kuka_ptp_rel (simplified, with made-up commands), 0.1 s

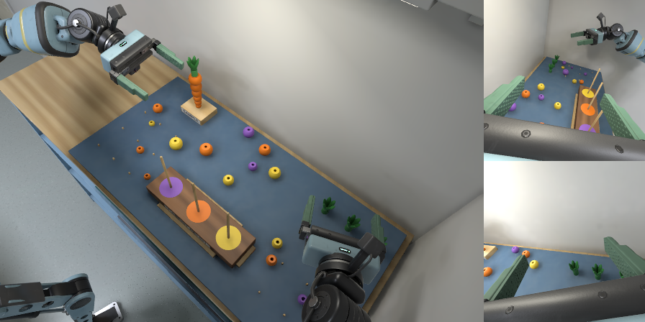R joints 90 39 -49 72 -84 42 -32, 742 -220 226, 68 66 -31, 69 -72 -1, 110. L joints 87 67 -55 107 -51 36 -46, 557 218 269, 47 -86 -22, -88 -48 -1, 110. Torso joints 430. Base. Camera 449 -342 774, 27 47 -84, 88 -47 3

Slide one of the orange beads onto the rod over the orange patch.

R: PTP_REL {A1 0.58, A2 0.27, A3 0.48, A4 0.79, A5 -0.58, A6 0.25, A7 0.68}
L: PTP_REL {A1 0.00, A2 0.16, A3 1.18, A4 0.46, A5 -0.51, A6 0.25, A7 0.59}
SET_torso({t1 -8.4})
